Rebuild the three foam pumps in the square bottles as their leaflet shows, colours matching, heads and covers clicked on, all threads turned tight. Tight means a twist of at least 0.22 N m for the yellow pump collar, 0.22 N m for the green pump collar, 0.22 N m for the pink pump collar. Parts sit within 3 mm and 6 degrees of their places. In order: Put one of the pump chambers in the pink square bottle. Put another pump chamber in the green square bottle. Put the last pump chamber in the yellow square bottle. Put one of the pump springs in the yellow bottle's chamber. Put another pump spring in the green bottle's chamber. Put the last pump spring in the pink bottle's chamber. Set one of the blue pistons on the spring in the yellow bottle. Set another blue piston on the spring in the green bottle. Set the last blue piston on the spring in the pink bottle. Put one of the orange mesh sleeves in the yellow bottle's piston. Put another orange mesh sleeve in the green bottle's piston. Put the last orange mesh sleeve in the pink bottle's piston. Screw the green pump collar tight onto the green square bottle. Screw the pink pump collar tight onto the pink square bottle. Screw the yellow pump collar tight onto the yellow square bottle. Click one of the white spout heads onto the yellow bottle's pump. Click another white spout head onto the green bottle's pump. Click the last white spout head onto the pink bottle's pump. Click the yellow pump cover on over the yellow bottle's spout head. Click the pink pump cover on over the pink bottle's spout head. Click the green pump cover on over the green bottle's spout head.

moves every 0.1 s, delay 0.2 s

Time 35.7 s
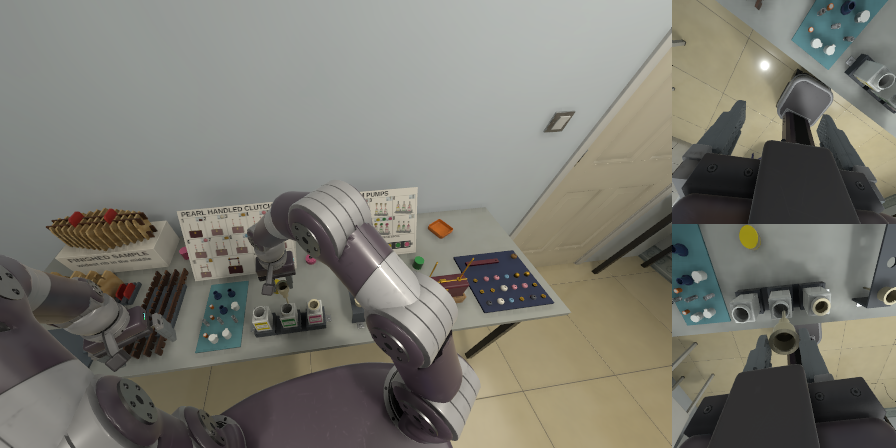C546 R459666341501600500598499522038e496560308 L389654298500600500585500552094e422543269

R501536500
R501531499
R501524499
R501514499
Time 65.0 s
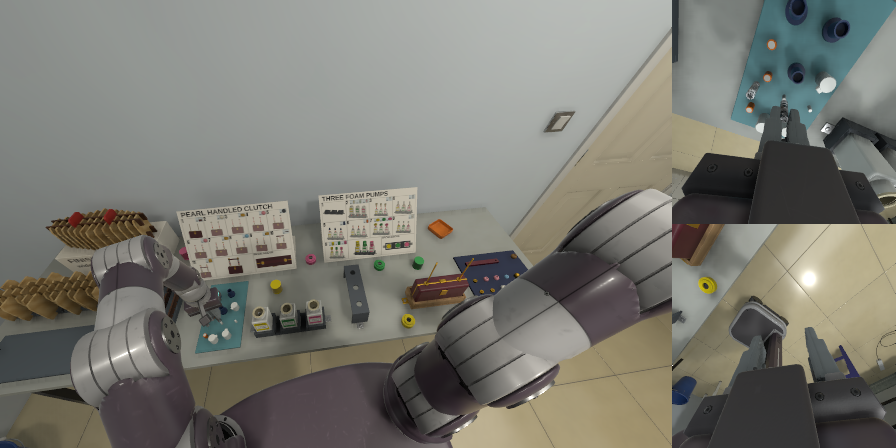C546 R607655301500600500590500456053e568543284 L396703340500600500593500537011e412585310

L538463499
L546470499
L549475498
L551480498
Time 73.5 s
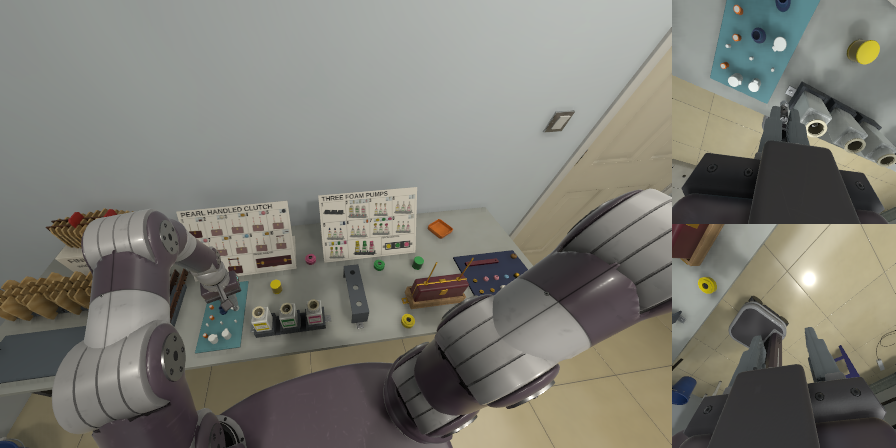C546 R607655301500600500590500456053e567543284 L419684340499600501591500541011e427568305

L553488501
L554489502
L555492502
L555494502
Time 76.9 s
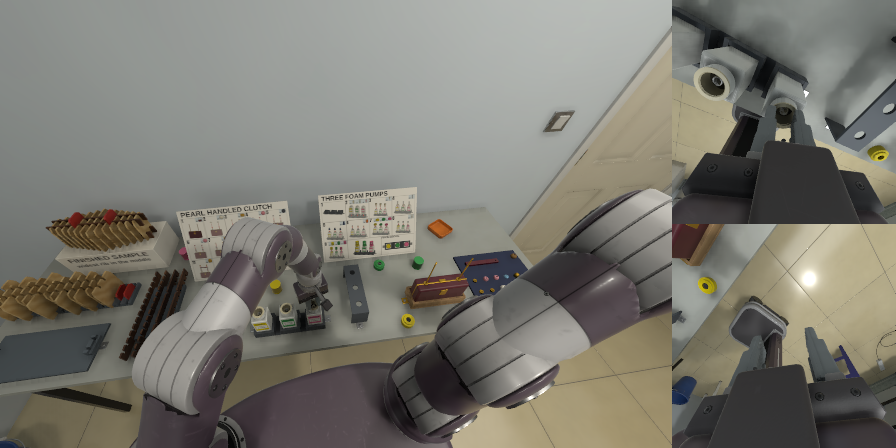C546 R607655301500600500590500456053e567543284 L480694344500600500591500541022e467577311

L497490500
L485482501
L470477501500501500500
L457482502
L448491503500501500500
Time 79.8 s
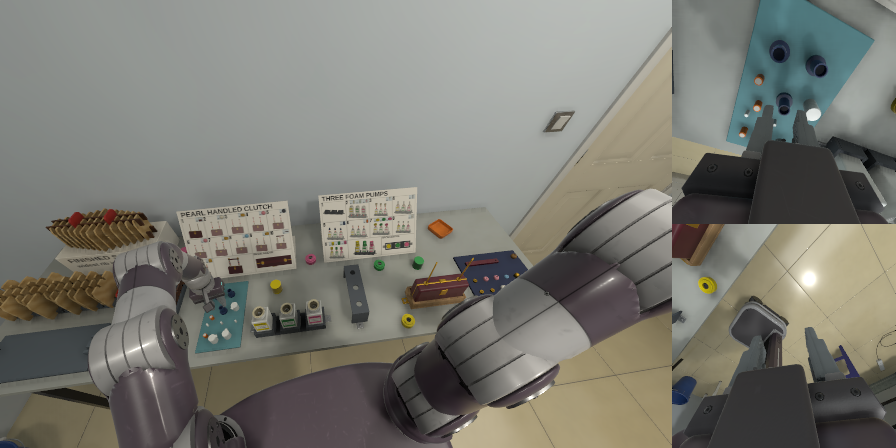C546 R607655301500600500590500456053e567543284 L393713352500600500594500534028e411601315

L500512499
hold
hold
hold
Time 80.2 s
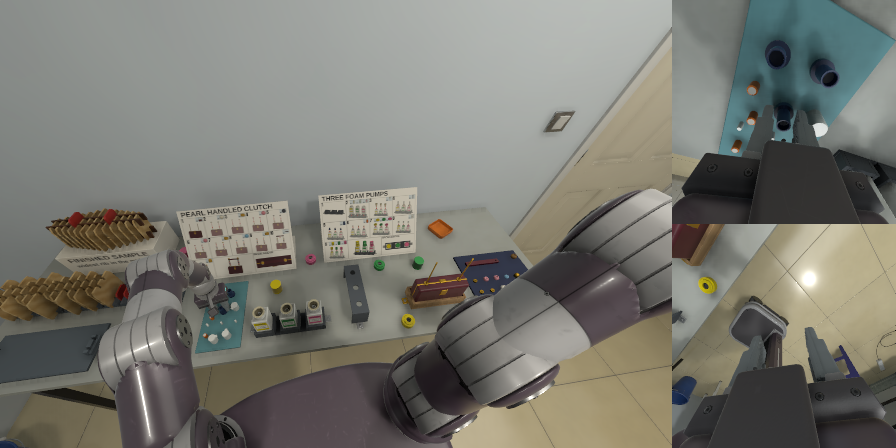C546 R607655301500600500590500456053e568543284 L393720352500600500594500534028e411606315

hold
hold
L500499499500500500485
hold
hold
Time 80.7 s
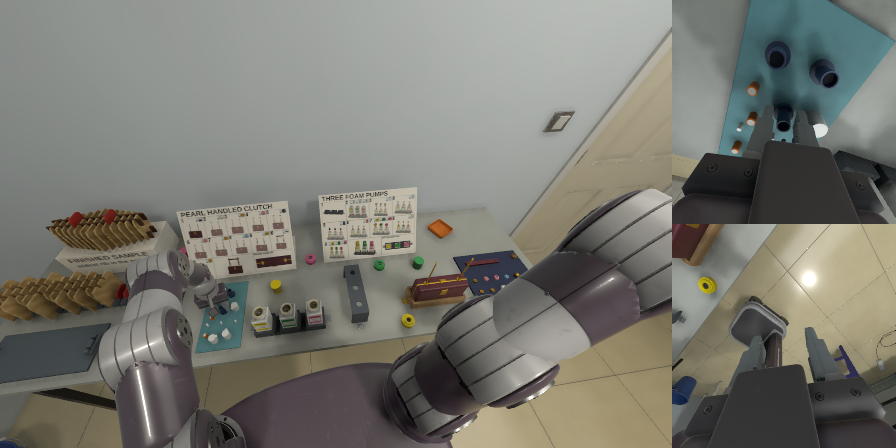C546 R607655301500600500590500456053e568543284 L393720352500600500594500534022e410606316

hold
hold
L500500499500500500495
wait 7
L500489499
L501477498
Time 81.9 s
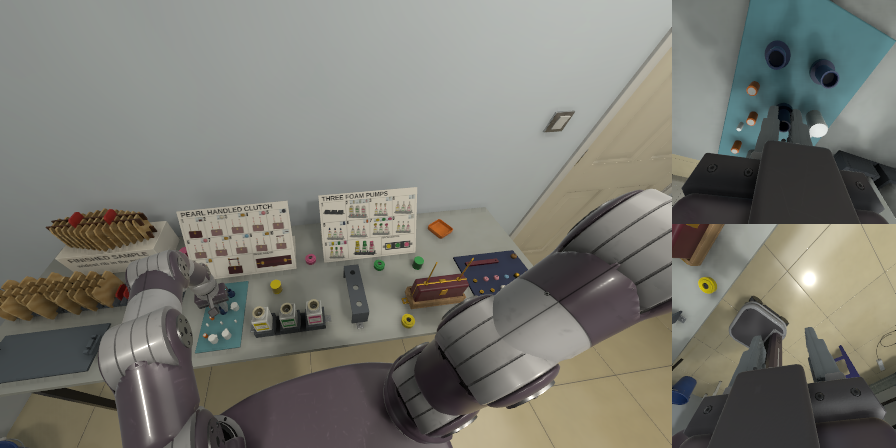C546 R607655301500600500590500456053e568543284 L393720352500600500594500534016e410606316

L506464497
L513457495
L522457493
L530461490
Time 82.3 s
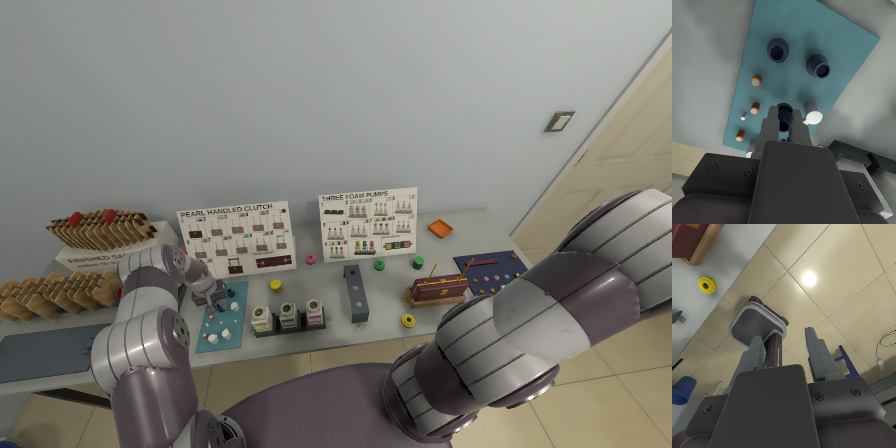C546 R607655301500600500590500456053e568543284 L395710351500600501594500534016e413593314

L536468488
Re500501500 L540472486e524466495
L542476485
L544480485
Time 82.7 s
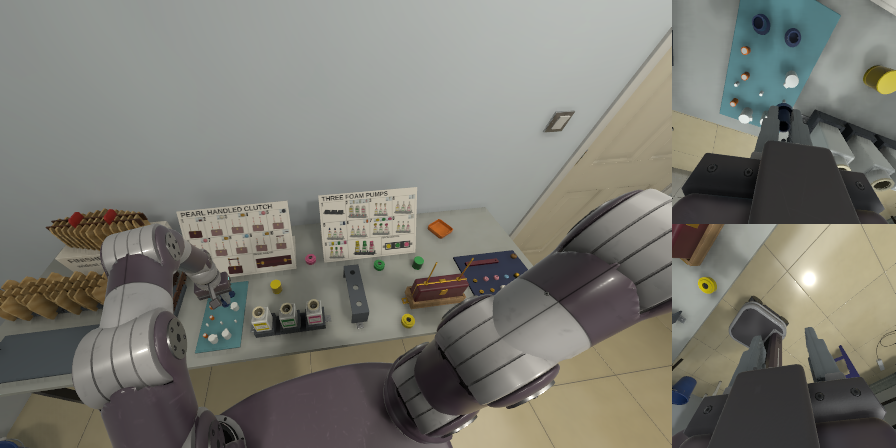C546 R607655301500600500590500456053e567543284 L408694347499600501594500534016e422577311

L545485485
L544489485
L535495488
L524501491
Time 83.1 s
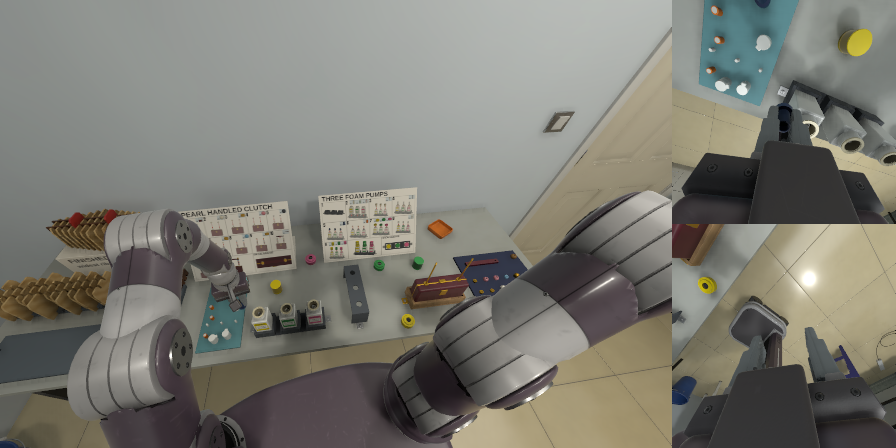C546 R607655301500600500590500456053e567543284 L426687341499600500594500534016e434568308

L513502495
hold
L500500499500500500500
hold
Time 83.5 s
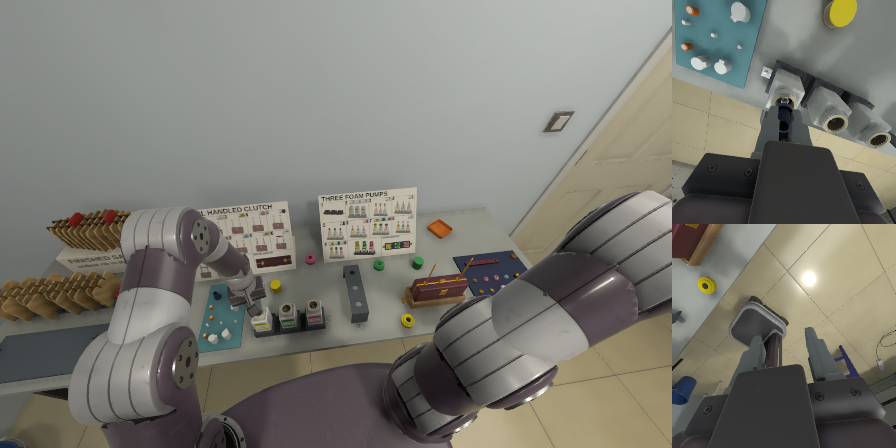C546 R607655301500600500590500456053e567543284 L435687338500600500594500534016e438567308

hold
L499503500
L499507500
L499509499
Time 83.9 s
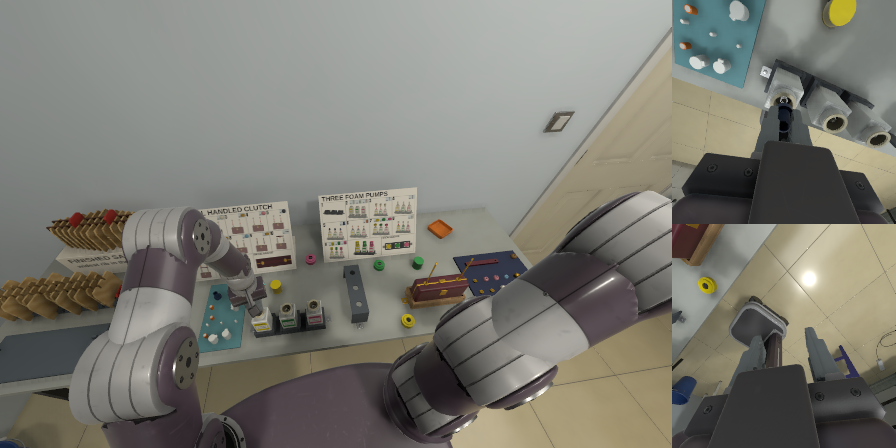C546 R607655301500600500590500456053e567543284 L436687338500600500594500534016e438568308

L499510498
L499510499
L499508499
L500504499
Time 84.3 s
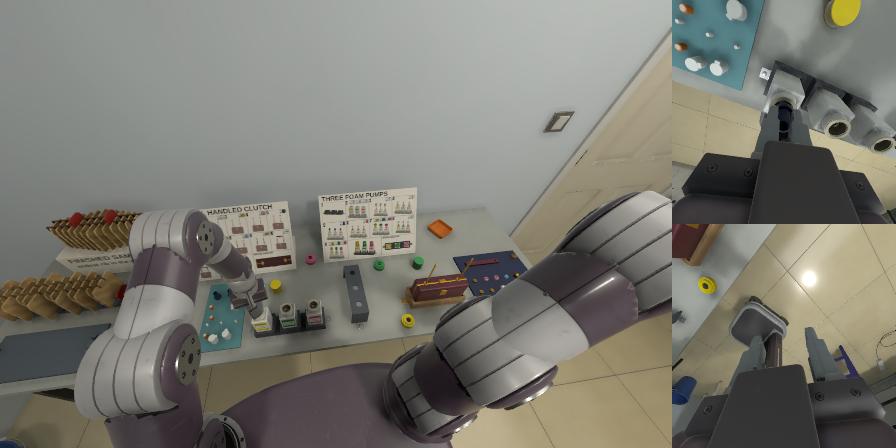C546 R607655301500600500590500456053e567543284 L435692338500600500594500534016e438571310

L500501499
hold
hold
hold
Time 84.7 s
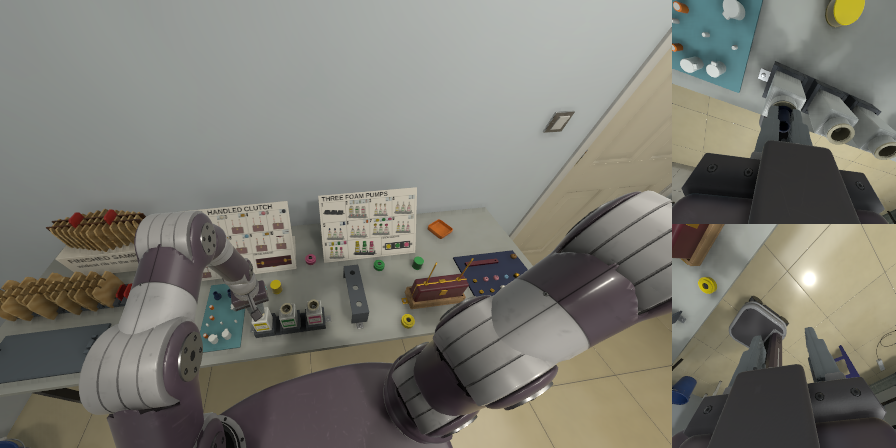C546 R607655301500600500590500456053e567543284 L435694338500600500594500534016e438572311

hold
L499499499
L498499499
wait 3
L500499499500500500512
hold
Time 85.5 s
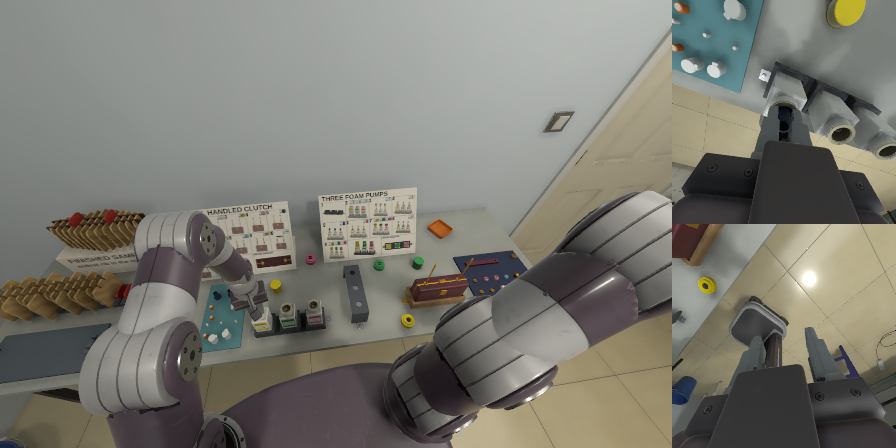C546 R607655301500600500590500456053e567543284 L435694338500600500594500534016e438572311

hold
hold
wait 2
L499493499
L499485499
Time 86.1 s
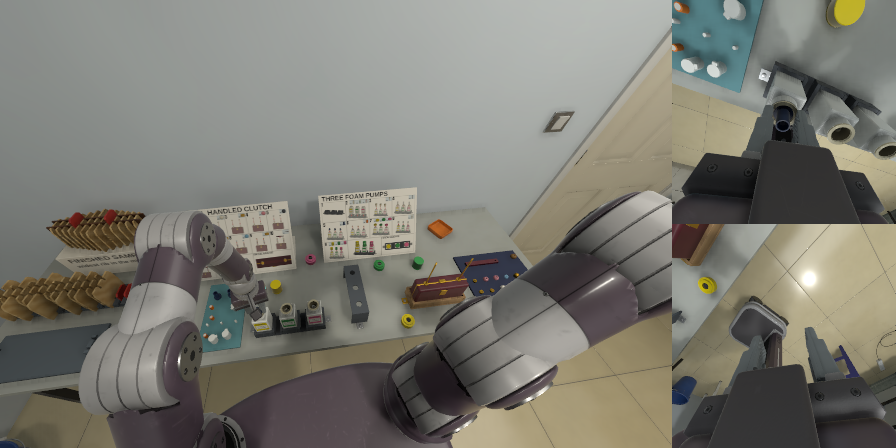C546 R607655301500600500590500456053e567543284 L435693338500600500594500534028e438572311

L499477499
L497474500
L484480507
L469489516
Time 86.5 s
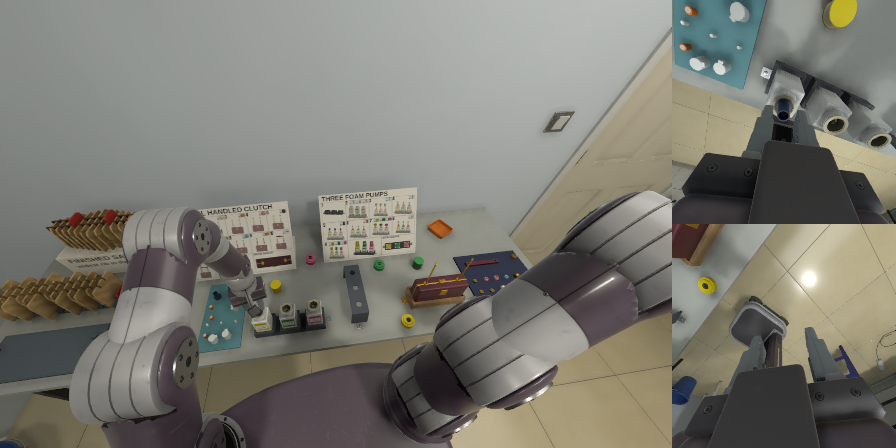C546 R607655301500600500590500456053e567543284 L435685338500600500594500534028e438566306

L460502521
L457512523500499500500
L457518522
L457520522
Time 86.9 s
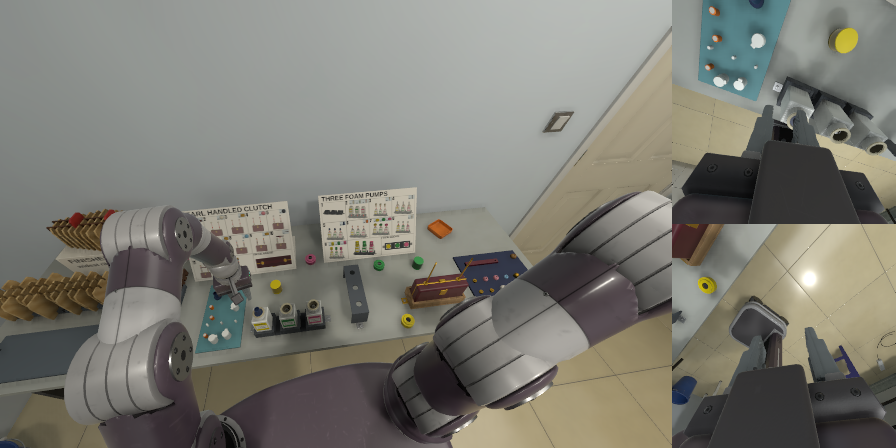C546 R607655302500600500590500456053e567543284 L422684345500600500594500534028e432567307

L458522521
L459524521501499501500
L460525521
L461526520
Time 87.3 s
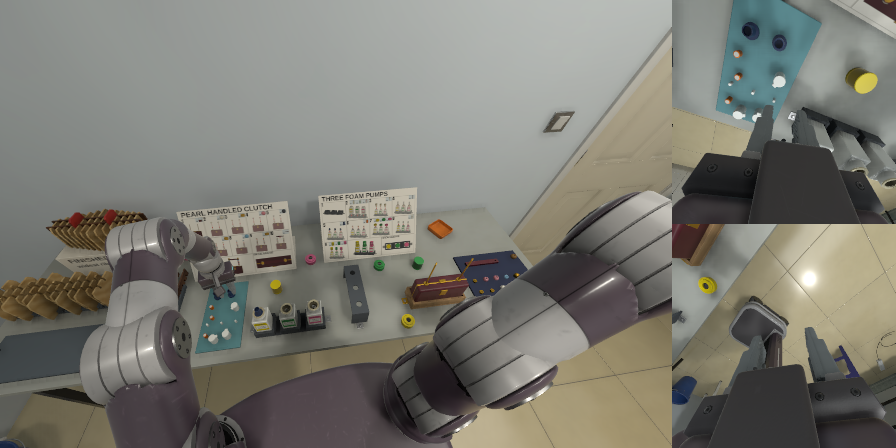C546 R607655301500600500590500456053e567543284 L403694356501600499594500535028e418584314

L461528520
L464528518501499500500
L473525514
L483520509
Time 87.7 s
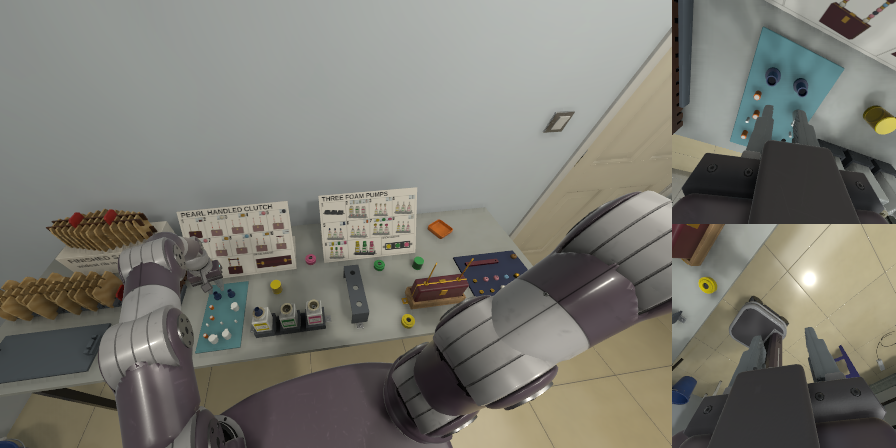C546 R607655301500600500590500456053e567543284 L387705364501600499593499536028e410603317

L491511504
hold
hold
L501500499
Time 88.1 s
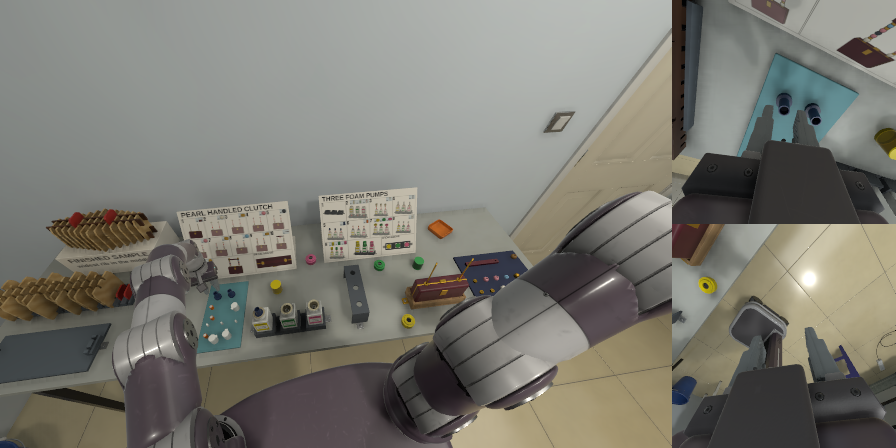C546 R607655301500600500590500456053e568543283 L382710367501600500593499536028e408612317

L501502499
L501510498
L501518497
L501522497
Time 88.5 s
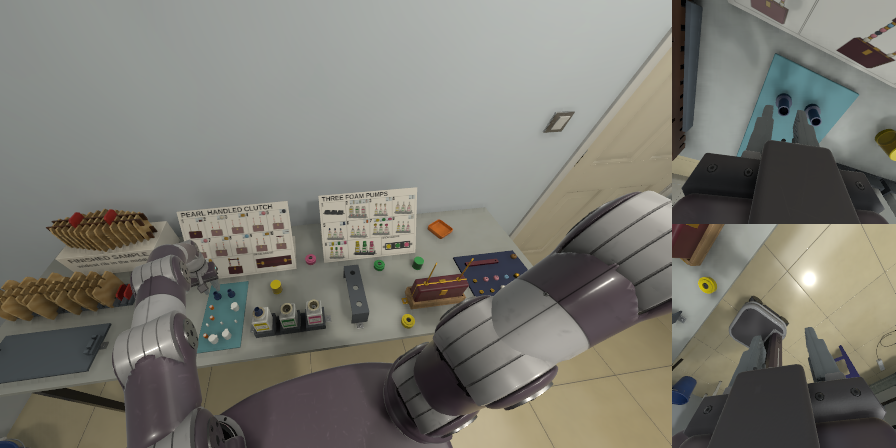C546 R607655301500600500590500456053e567543284 L382712367500600500593500536028e408614317

L500520498
L500512499
hold
hold
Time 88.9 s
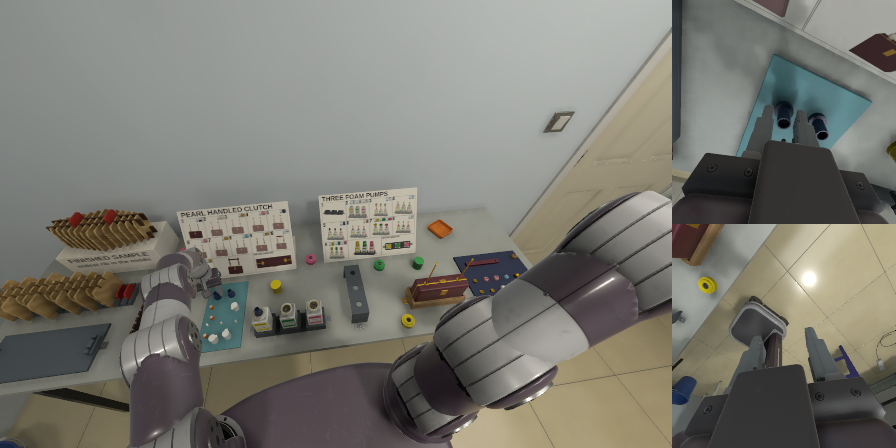C546 R607655301500600500590500456053e568543284 L383720366501600500593500536028e408621317

L500499499
L500500499500500501484
hold
L500499499
hold
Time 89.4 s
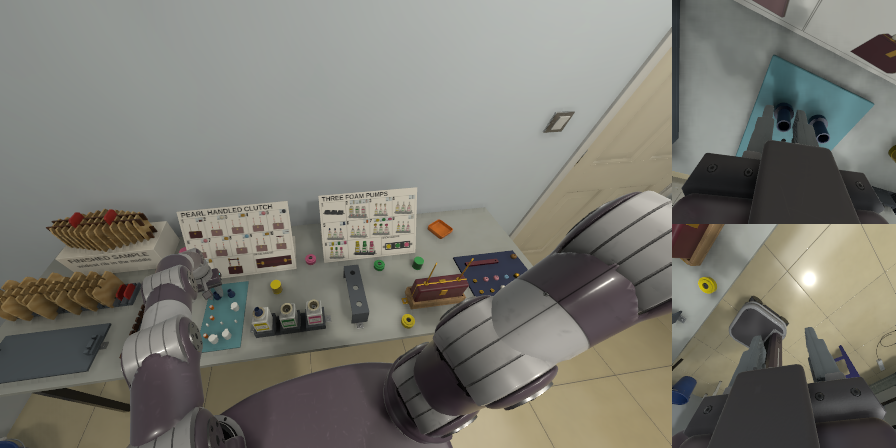C546 R607655301500600500590500456053e567543284 L382720366500600500593500536016e408622317

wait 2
L503485498500500500505
L508471497
L519462493
L531462488
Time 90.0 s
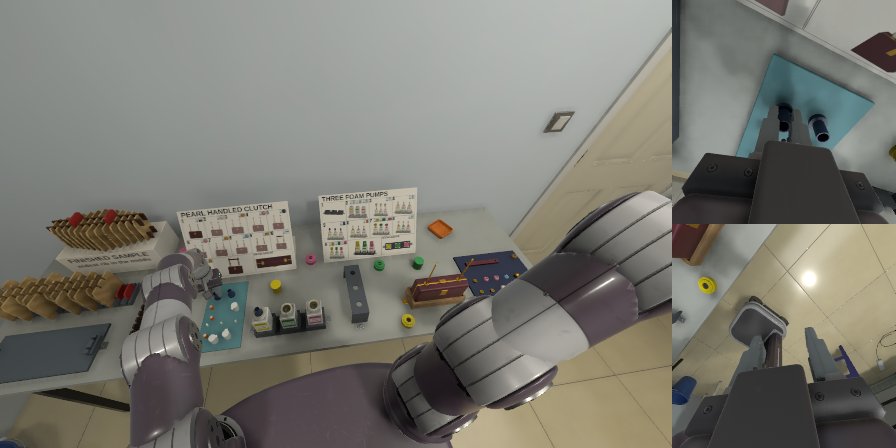C546 R607655301500600500590500456053e568543283 L383719366500600500593501536016e409619317

L539465486
L544469485
L546474484
L547476483
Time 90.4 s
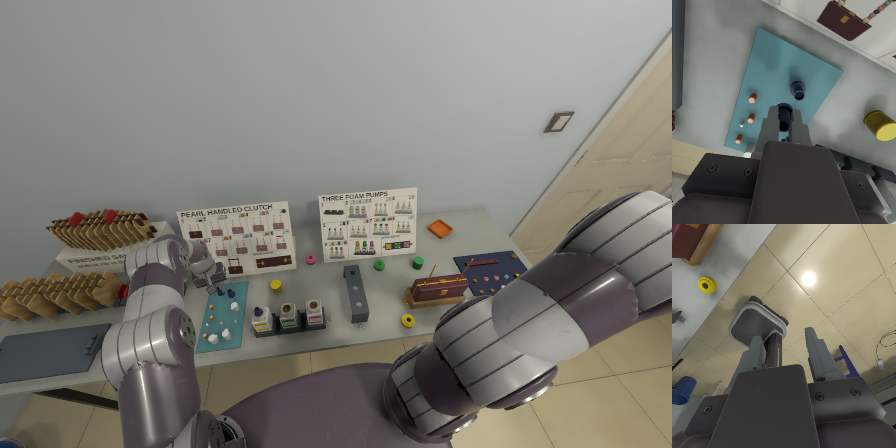C546 R607655301500600500590500456053e567543284 L397702362499600501593501536016e417592317

L547479483
L549481483
L549483482
L550485482
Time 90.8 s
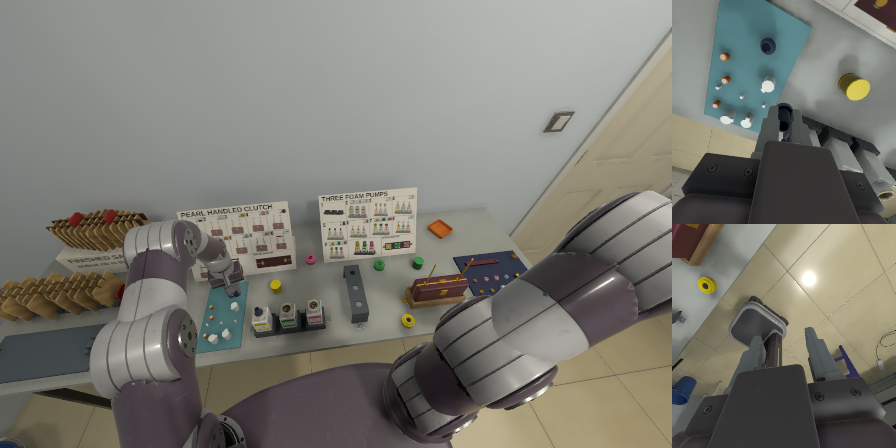C546 R607655301500600500590500456053e567543284 L416693355499600500593501536016e429579314

L550486482
L550488482
L550491482
L549495483
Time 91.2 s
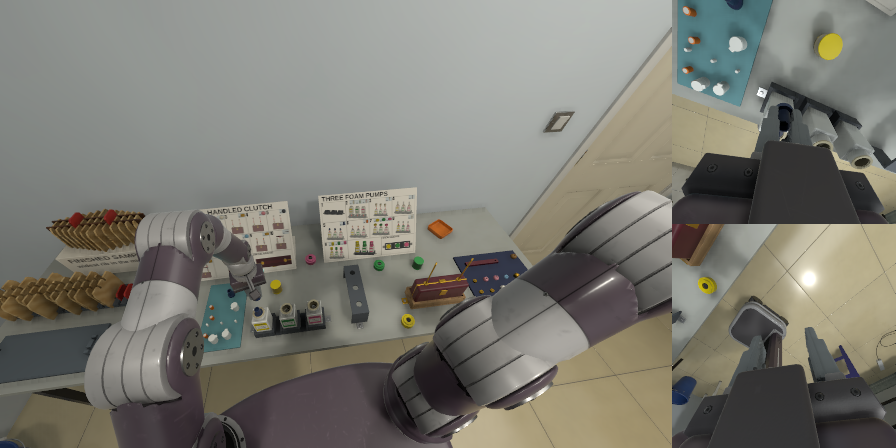C546 R607655301500600500590500456053e567543284 L437687348499600500593501536016e442570310

L539500487
L527505490
L513505494
hold
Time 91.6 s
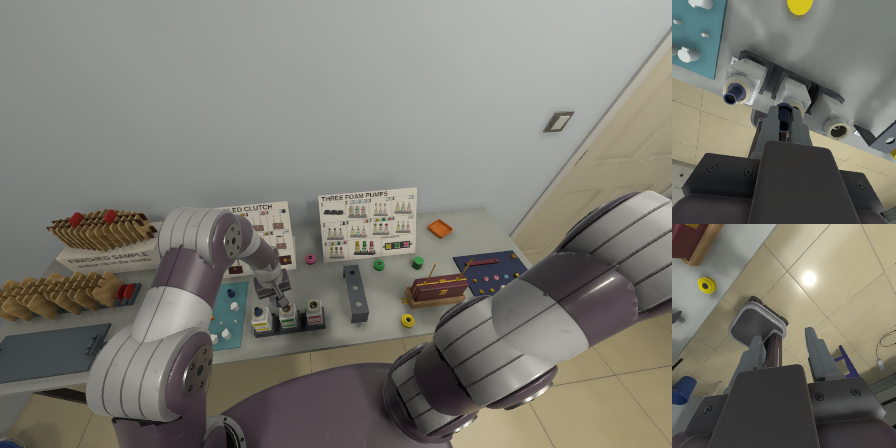C546 R607655302500600500590500456053e567543284 L454686343499600500593501536016e451568308

L500499499
hold
hold
hold
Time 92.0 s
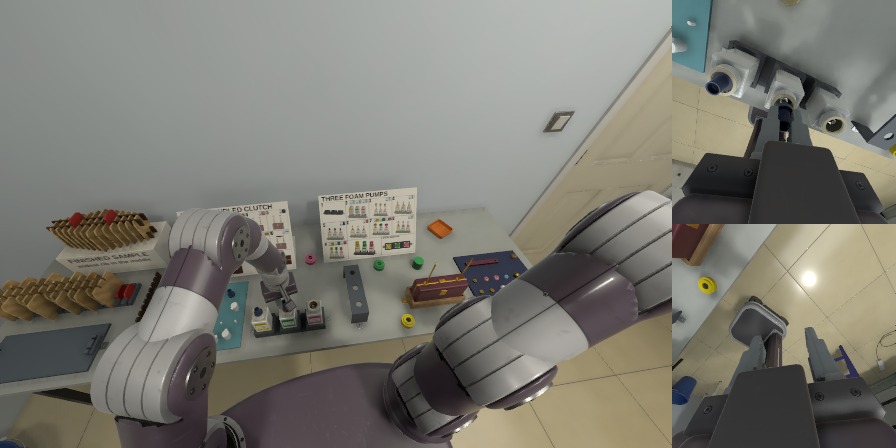C546 R607655301500600500590500456053e567543284 L458687341500600500593500536016e453569308

L500503499
L499508499
L499510499
L499510499
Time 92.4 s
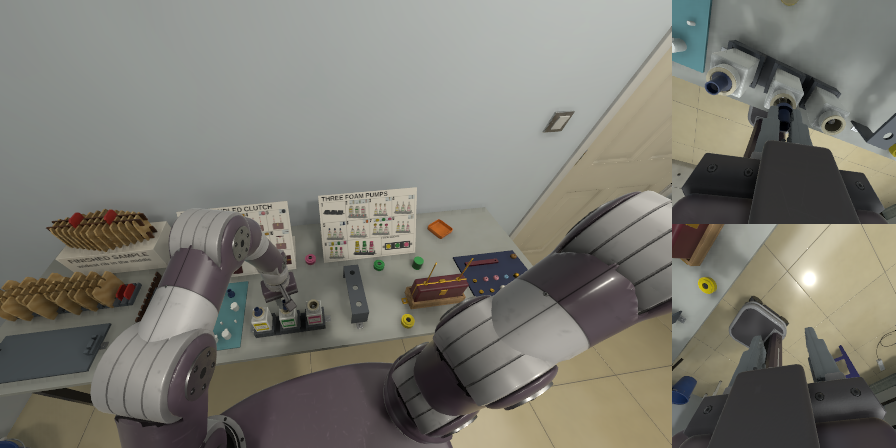C546 R607655301500600500590500456053e567543284 L458688341500600500593500536016e453570309

L500509499
L500508499
L499504499
L499501499
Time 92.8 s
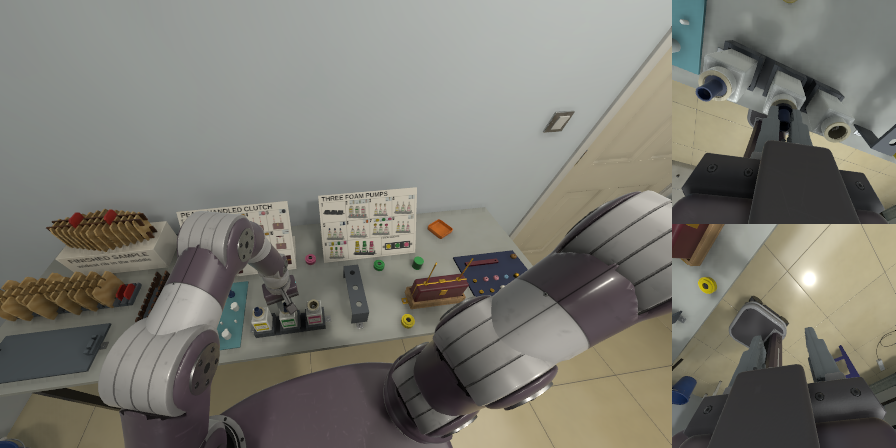C546 R607655301500600500590500456053e567543284 L458693341500600500593500536016e453573311

hold
hold
L499499499500500500512
hold
hold
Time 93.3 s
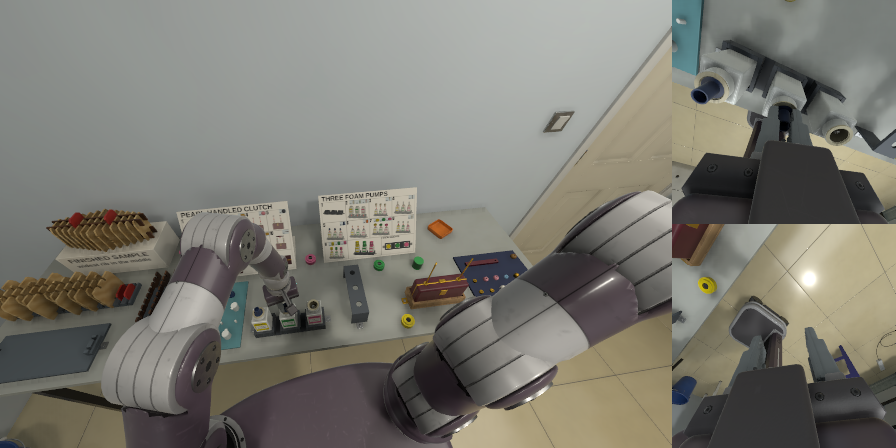C546 R607655301500600500590500456053e567543284 L458694341500600500593500536016e453574311

hold
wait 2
L500493499
L500485499
L499477499
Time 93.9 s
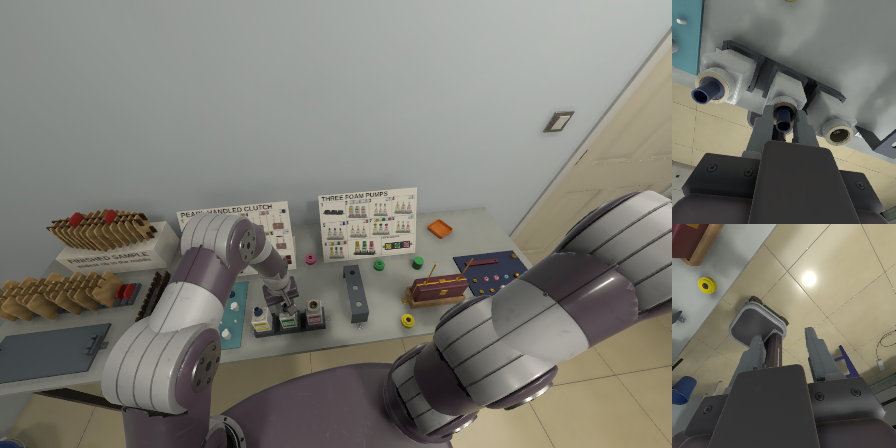C546 R607655301500600500590500456053e567543284 L458693341500600500593500536028e453574311

L496474500
L481477507
L465485514500501500500
L454499519
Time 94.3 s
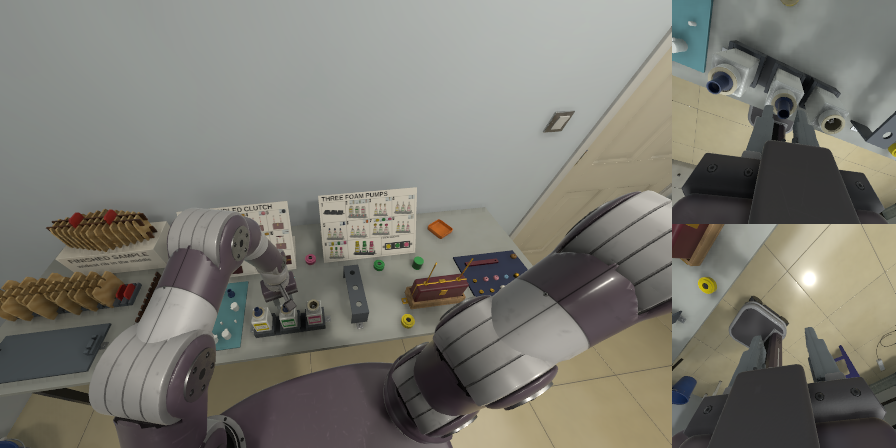C546 R607655301500600500590500456053e567543284 L457684342500600500593500536028e451566307

L450511521500501500500
L450518521
L450520521
L451522520501501501500
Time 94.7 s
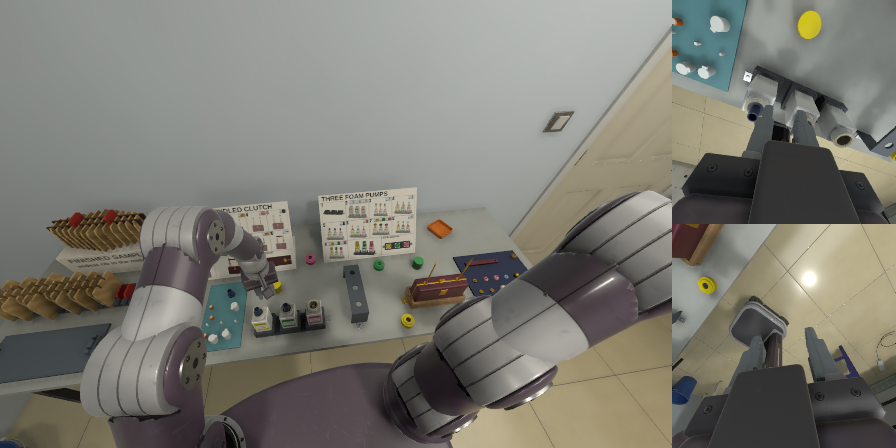C546 R607655301500600500590500456053e567543284 L438685350501600500594500535028e439571311

L452523519501502501500
L452525519
L453526519501501501500
L454528519501501501500
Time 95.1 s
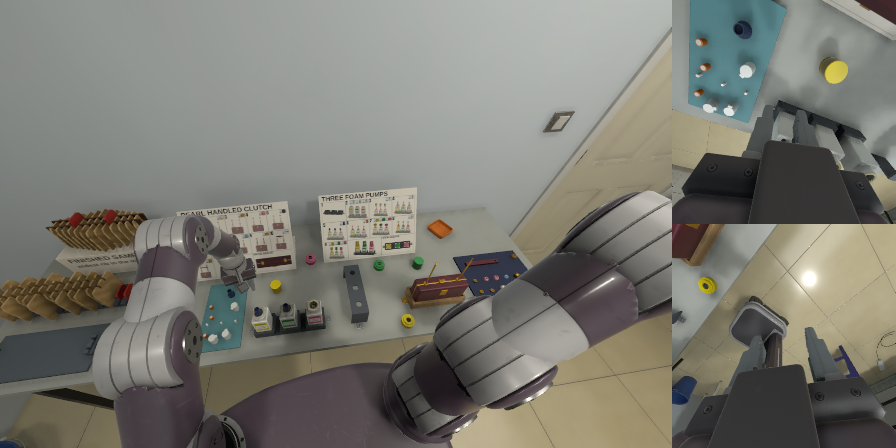C546 R607655301500600500590500456053e567543284 L418694359501600499594500533028e426585317

L457529518
L466527513
L477523508501501501500
L489513504
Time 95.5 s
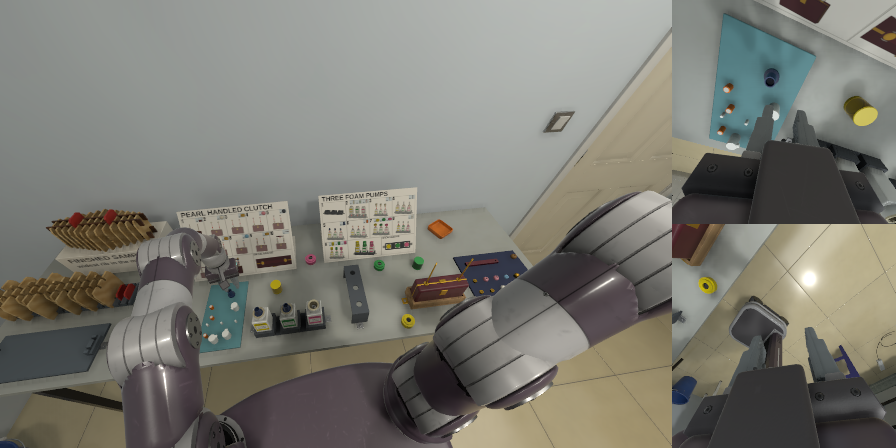C546 R607655301500600500590500456053e567543283 L400706367500600499595500532028e417603319

hold
L500500499
L500500499
L499502499
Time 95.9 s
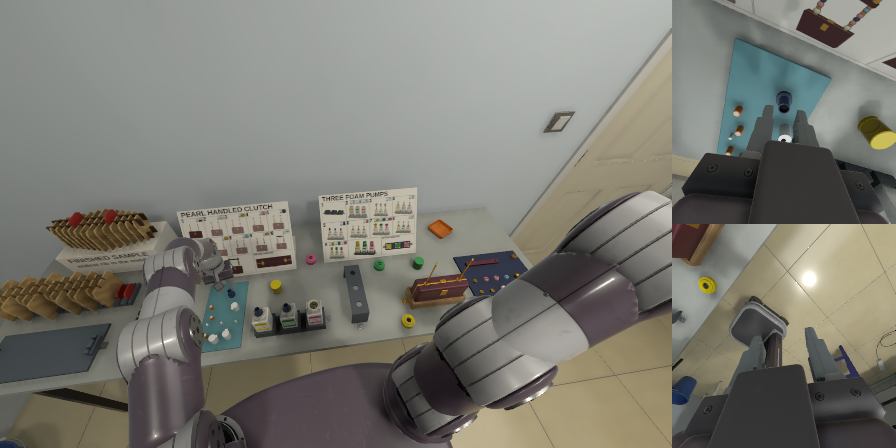C546 R607655301500600500590500456053e568543283 L396710368500600500595500531028e415608320

L499510500
L499519500
L500522500
L500520499
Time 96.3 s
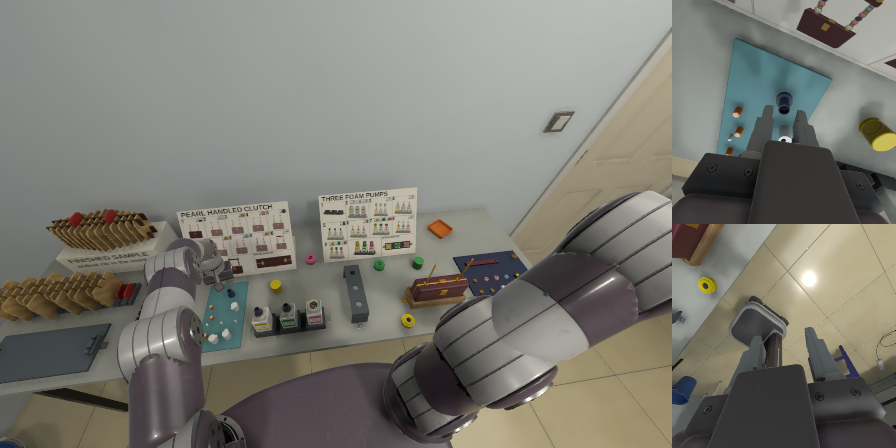C546 R607655301500600500590500456053e567543284 L395712369500600500595500531028e415609320

L500512499
hold
hold
hold
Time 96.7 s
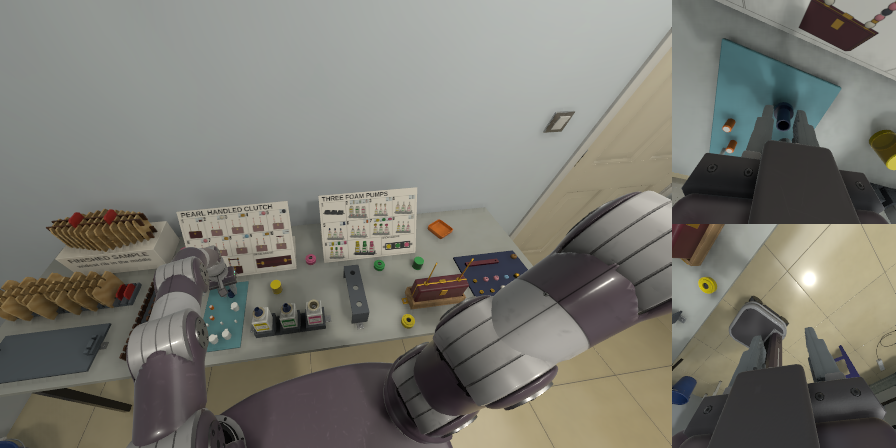C546 R607655301500600500590500456053e567543283 L395720368500600500595500531028e415618320

L500499499500500500484
hold
hold
hold
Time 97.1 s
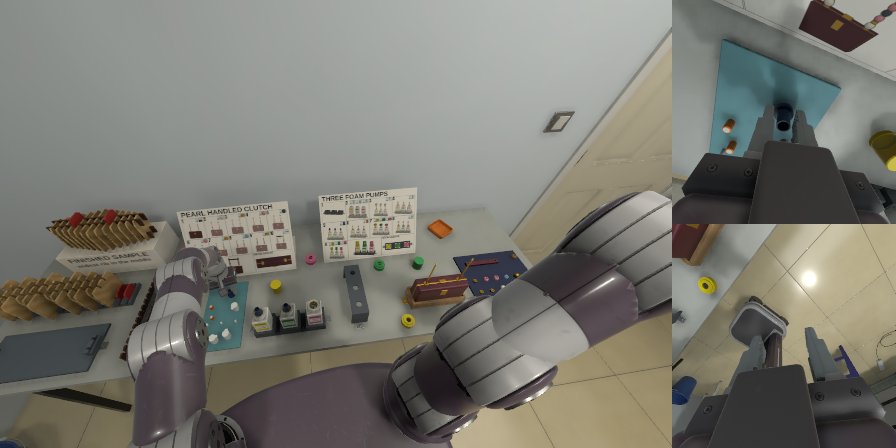C546 R607655301500600500590500456053e567543284 L395720369499600500595501531016e415618320

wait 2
L503486498
L508472497
L519464493
L530463489
